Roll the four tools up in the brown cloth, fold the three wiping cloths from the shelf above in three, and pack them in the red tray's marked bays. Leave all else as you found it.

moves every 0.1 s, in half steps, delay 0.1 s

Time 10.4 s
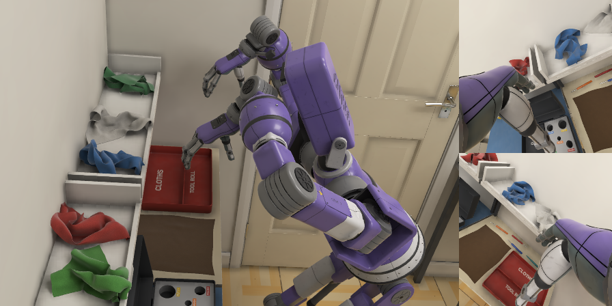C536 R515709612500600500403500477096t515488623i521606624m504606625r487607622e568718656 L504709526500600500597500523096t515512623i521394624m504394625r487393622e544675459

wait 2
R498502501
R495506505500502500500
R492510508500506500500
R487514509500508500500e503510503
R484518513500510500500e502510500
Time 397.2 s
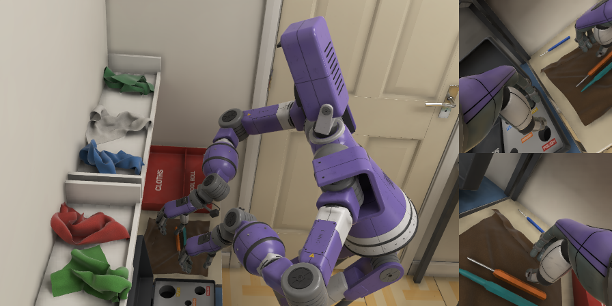C536 R478814564484599499402484489023t515528624i521566625m504566625r487567621e527758640 L503798516500600500600500494030t516476625i521431625m504431625r487430622e563738448

R418500489500504494500e480486458
R416500489500504494500e479486453
R418498489501504494500e482484448
R418498489501504494500e482484442
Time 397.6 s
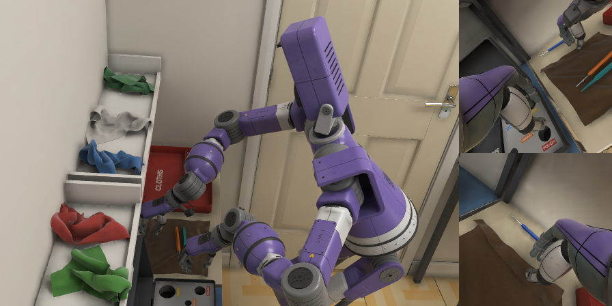C536 R461814562489599499401489492023t515528624i521566625m504566625r487567621e523754632 L503798516500600500600500494030t516476625i521431625m504431625r487430622e563738448

R421498488501504494500e486484434
R418504489500504494500e487486422
R422506488500504494500e493486407
R439518489501504494500e502488402
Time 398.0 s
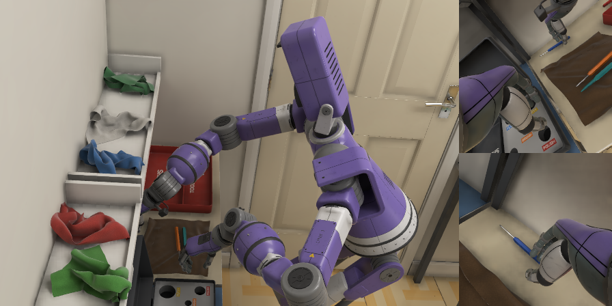C536 R444814560494600500400494495023t515528624i521566625m504566625r487567621e519751618 L503798516500600500600500494030t516476625i521431625m504431625r487430622e563738448

R459528490501504494500
R479534495501502494500
R492528498
R500518500500500500500
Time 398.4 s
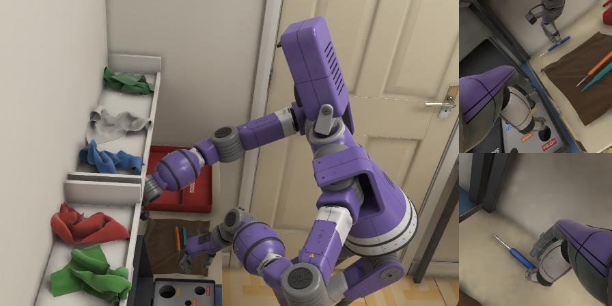C536 R435819558500600500400500497023t515528624i521566625m504566625r487567621e520749598 L503798516500600500600500494030t516476625i521431625m504431625r487430622e563738448

hold
hold
hold
hold
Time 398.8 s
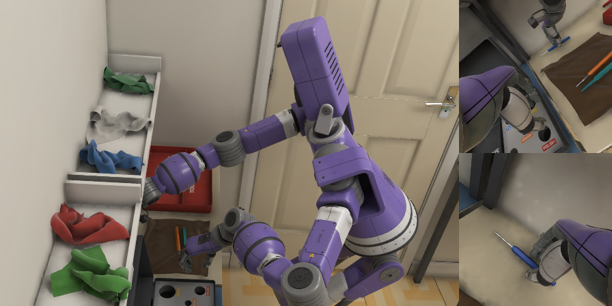C536 R435821558500600500400500497023t515528624i521566625m504566625r487567621e521750595 L503798516500600500600500494030t516476625i521431625m504431625r487430622e563738448

R500504500
R500506500
R500508500
R500508500
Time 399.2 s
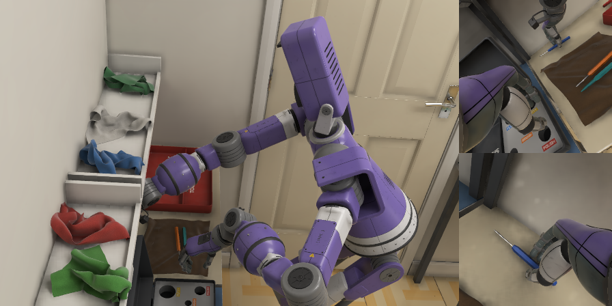C536 R435822558500600500400500497023t515528624i521566625m504566625r487567621e522750595 L503798516500600500600500494030t516476625i521431625m504431625r487430622e563738448

R500508500
hold
hold
hold
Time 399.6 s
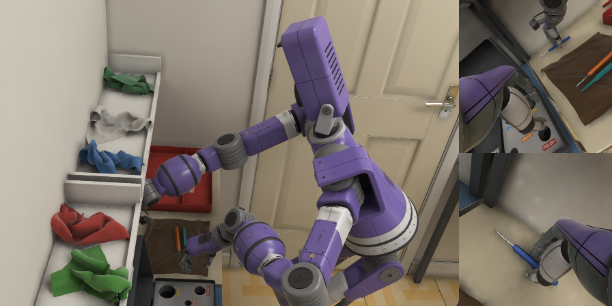C536 R435823558500600500400500497023t515527624i521566625m504566625r487567621e522750592 L503798516500600500600500494030t516476625i521431625m504431625r487430622e563738448

Ri499501500
hold
Rt500500501
hold
Rt500502500i500499500m500497500r500498500
Rt500505500i501496500m500495500r500496500
R500504500t500506500
Ri500496500m500495500r500496500
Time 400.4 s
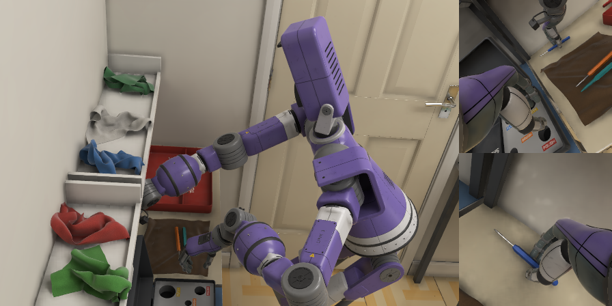C536 R435822558500600500400500497020t515528625i521564625m504563625r487564621e522750592 L503798516500600500600500494030t516476625i521431625m504431625r487430622e563738448

R500502502t501507499i500496500m500495500r500496500
Rt501507499i500496500m500495500r500496500
Rt500506500i500496500m500495500r500496500
R500502500t500501500i500501500m500497500r500496500
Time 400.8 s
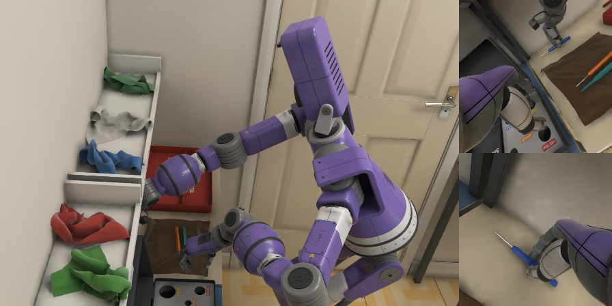C536 R435822558500600500400500497010t515534625i521560625m504558626r487560621e522750593 L503798516500600500600500494030t516476625i521431625m504431625r487430622e563738448

Rt500505498i500498499m500499499r500495500
R500504500t501509496i500496498m500498498
Rt501513496i499494498m500497498
Rt501511496
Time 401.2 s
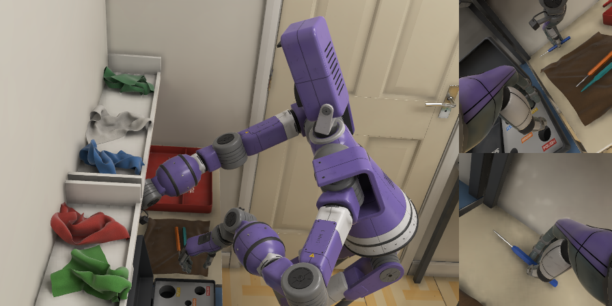C536 R435823558500600500400500497009t515535624i521560625m504557625r487554621e522750592 L503798516500600500600500494030t516476625i521431625m504431625r487430622e563738448

hold
Rt501510497
Ri500494498
hold
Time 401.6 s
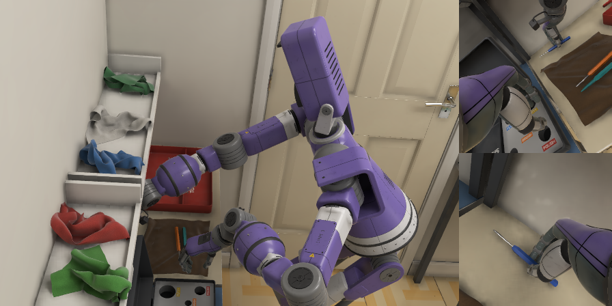C536 R435823558500600500400500497008t515535624i520560625m504557625r487554621e522750592 L503798516500600500600500494030t516476625i521431625m504431625r487430622e563738448

hold
hold
R500504500
hold
R500502500
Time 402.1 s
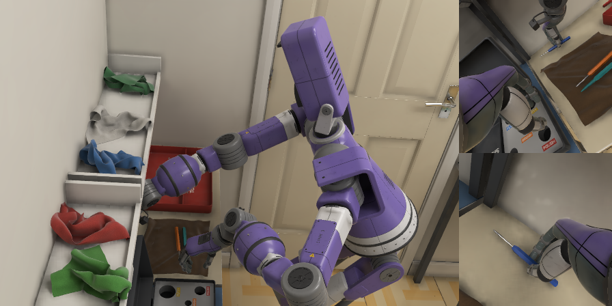C536 R435823558500600500400500497008t515535624i521560625m504557625r487554621e522750592 L503798516500600500600500494030t516476625i521431625m504431625r487430622e563738448

hold
hold
R500492500
R504482501
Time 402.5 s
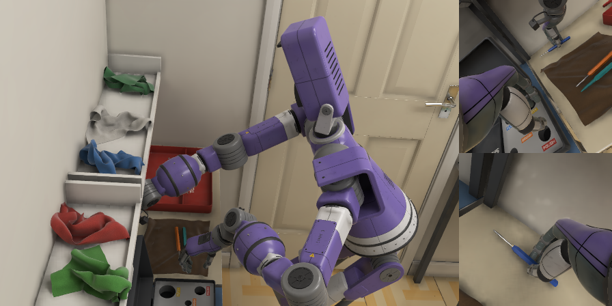C536 R435823558500600500400500497008t515535624i521560625m504557625r487554621e522750592 L503798516500600500600500494030t516476625i521431625m504431625r487430622e563738448

R510472502500498500500
R519468505
R536476505500496498500
R550488507500496500500
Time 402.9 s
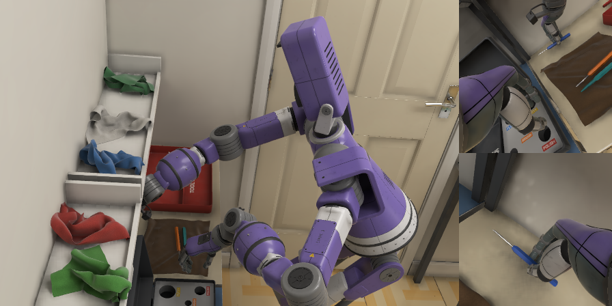C536 R438817558500600500400500496008t515536624i521560625m504557625r487554621e520750603 L503798516500600500600500494030t516476625i521431625m504431625r487430622e563738448

R558498507500494500500
R558500507
R558500507499496498500e505502555
R558500507499494498500t500509497m500495498
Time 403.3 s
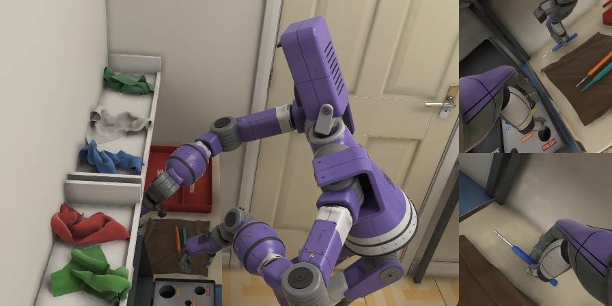C536 R449816559499600500400499493008t515536624i521560625m504557625r487554621e520752618 L503798516500600500600500494030t516476625i521431625m504431625r487430622e563738448

R556498506
R558502507500496500500
R556500506500496500500
R558500507500494498500
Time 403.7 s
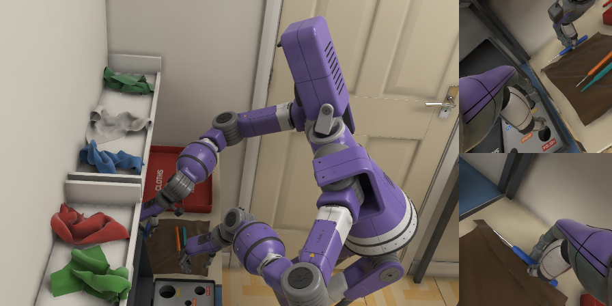C536 R461816561499600500401499490008t515535624i521560625m504557625r487554621e521753628 L503798516500600500600500494030t516476625i521431625m504431625r487430622e563738448

R558500507500494498500e508502533
R556500506500496500500e507500531
R556498506500496500500
R556498506500496500500
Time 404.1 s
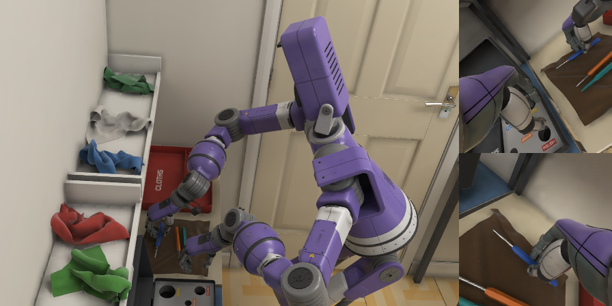C536 R472816562498600500401498487008t515535624i521560625m504557625r487554621e523754635 L503798516500600500600500494030t516476625i521431625m504431625r487430622e563738448

R558500507500494500500
R556502506
R548506504500496498500
R534510503500496498500
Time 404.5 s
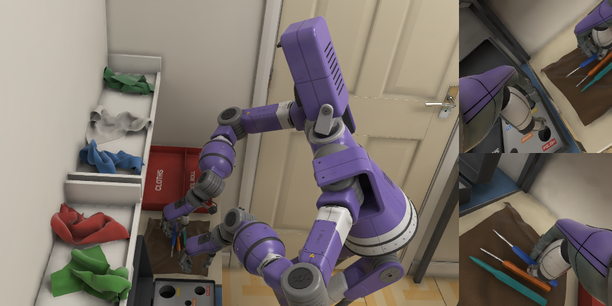C536 R484816563498600499401498484008t515535624i521560625m504557625r487554621e526756641 L503798516500600500600500494030t516476625i521431625m504431625r487430622e563738448

R522514502500496500500e504502507
R514516502500496500500
R506510501
hold
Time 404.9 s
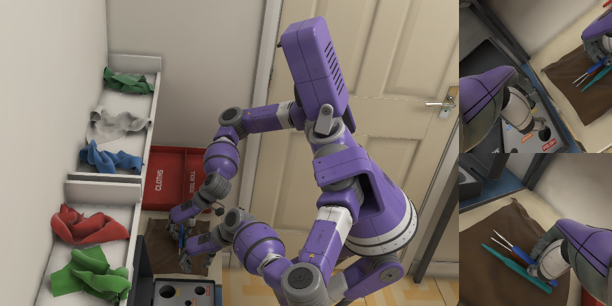C536 R488818563498600499402498481008t515535624i521560625m504557625r487554621e527757642 L503798516500600500600500494030t516476625i521431625m504431625r487430622e563738448

hold
hold
R500500500500496500500
R500500500500492500500
R502502500502490500500
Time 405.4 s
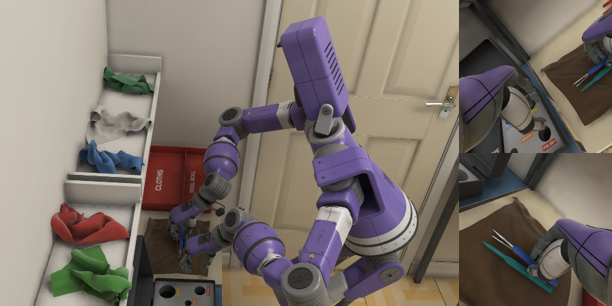C536 R489819564499600499402498479008t515535624i521560625m504557625r487554621e528757643 L503798516500600500600500494030t516476625i521431625m504431625r487430622e563738448

R502502500500488500500
R502502500500488500500
R502500500500490500500
hold
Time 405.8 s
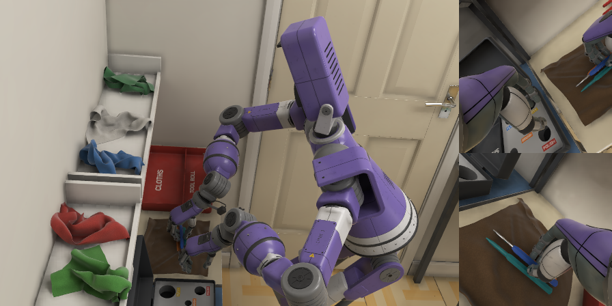C536 R489819564498600500404498471008t515535624i521560625m504557625r487554621e528757644 L503798516500600500600500494030t516476625i521431625m504431625r487430622e563738448

hold
hold
Rt500505499i500497500m500498499
Rt499500500i500499500m500499500
Rt500499500i500501500m500501500r500501500
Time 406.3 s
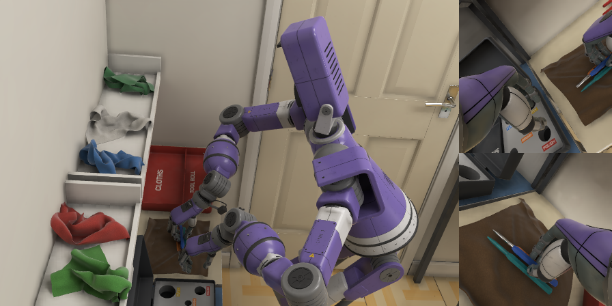C536 R489819564498600500405498470008t515535624i521560625m504557625r487554621e528756645 L503798516500600500600500494030t516476625i521431625m504431625r487430622e563738448

Rt500499500i500502500m500502500r500502500
Rt500498500i500503500m500503500r500503500
Rt500497500i500504500m500505500r500505500
Rt500496500m500506500r500509500
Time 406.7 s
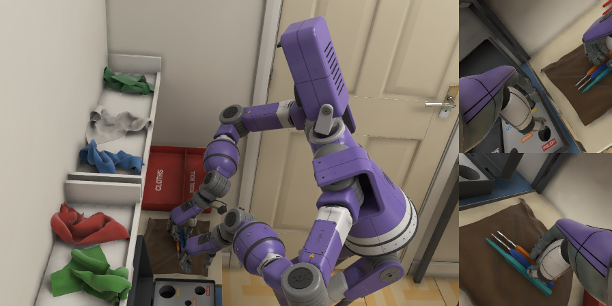C536 R489819564498600500405498470012t514533624i521562625m503559626r487556621e528756645 L503798516500600500600500494030t516476625i521431625m504431625r487430622e563738448

Rt501497500i500501500
hold
Ri501500500
Ri500501500
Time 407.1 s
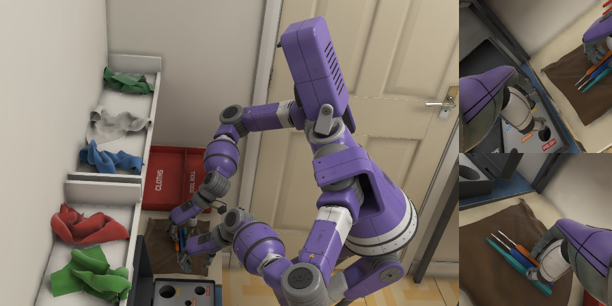C536 R489819564498600500405498470020t515529624i521564625m503565626r487564621e528756645 L503798516500600500600500494030t516476625i521431625m504431625r487430622e563738448

hold
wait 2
R498488501500502500500t500499500i500501500m501501500r500501500
R493476504500504500500
R477470511500508500500
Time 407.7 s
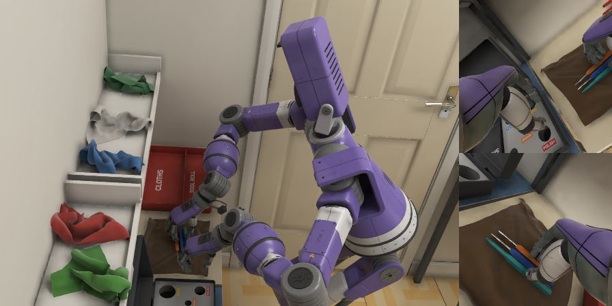C536 R489819564499600500405499470021t515529624i521565625m504565626r487565621e528756645 L503798516500600500600500494030t516476625i521431625m504431625r487430622e563738448

R458476518500508502500t500499500
R436486525500510502500e493480504
R422496530500508502500e491480502
R415500532500508502500e492484498
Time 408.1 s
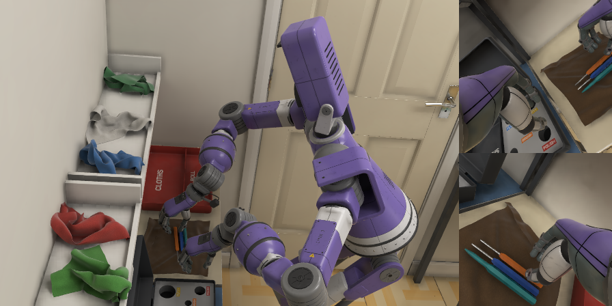C536 R481814567498600500403498476023t515528624i521566625m504566626r487566621e527753646 L503798516500600500600500494030t516476625i521431625m504431625r487430622e563738448

R415500532499508504500e493490496
R415498532499508504500e492490492
R417498533499508504500e491490487
R417498533499508504500e490490483
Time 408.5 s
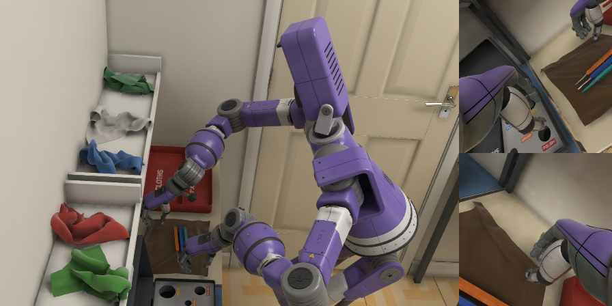C536 R464814574496600499402496481023t515528624i521566625m504566626r487566621e525750644 L503798516500600500600500494030t516476625i521431625m504431625r487430622e563738448

R417500533499508504500
R417500533499508504500
R422500540499508504500
R436502556500506502500
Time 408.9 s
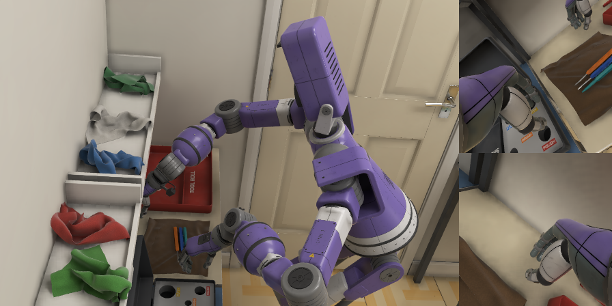C536 R447814581494600499401494487023t515528624i521566625m504566626r487566621e522749640 L503798516500600500600500494030t516476625i521431625m504431625r487430622e563738448

R454506573501506502500
R466506584501506502500e504492524
R472506586500506502500e506492526
R475504589500506500500
